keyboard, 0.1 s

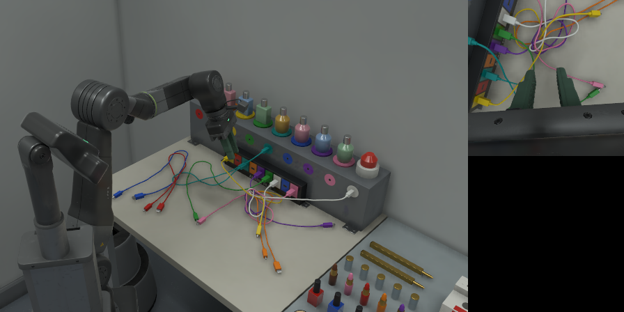R 16 883 1349, 34 94 -10, -30 1 -95, 27. Base. Camera 1068, 1 55 83, 100 -2 0

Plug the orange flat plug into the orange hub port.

> d8 r1 s17 i1 e7 j1
